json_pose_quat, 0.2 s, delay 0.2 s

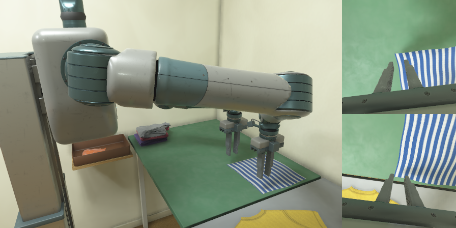R 686 -129 861, 0 0 -100, 100 1 0, 30. L 686 79 861, 0 0 -100, 100 0 0, 31. Base. Camera 33 -731 1414, 36 87 -33, 92 -39 -3
{"right": {"position": [0.686, -0.129, 0.861], "rotation": [0.000, 0.705, 0.709, 0.001], "gripper": 0.030}, "left": {"position": [0.686, 0.079, 0.861], "rotation": [0.000, -0.707, -0.707, 0.000], "gripper": 0.031}, "base": [0.000, 0.000, 0.000]}

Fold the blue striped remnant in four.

{"right": {"position": [0.686, -0.130, 0.825]}, "left": {"position": [0.689, 0.075, 0.826]}}
